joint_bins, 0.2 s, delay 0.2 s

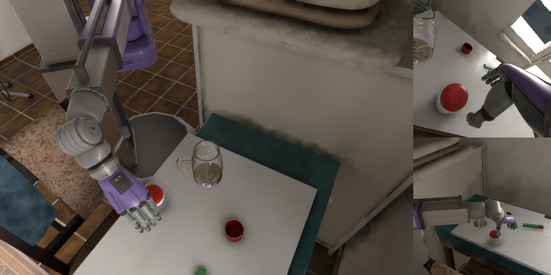R joints 99 90 163 28 -64 -50, 26 -720 101, 0 -1 -100, 57 -82 1, 82, tips 15 -1 122, 21 96 121, 4 96 123, -12 97 120, -28 96 101. Torso joints 559. Camera 125 -1037 704, 14 62 -77, 97 -25 -3

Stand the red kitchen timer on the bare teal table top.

127 122 120 129 134 126 225 128 128 128 128 128 128 128 128 128 128 128 128 128 128 128 128
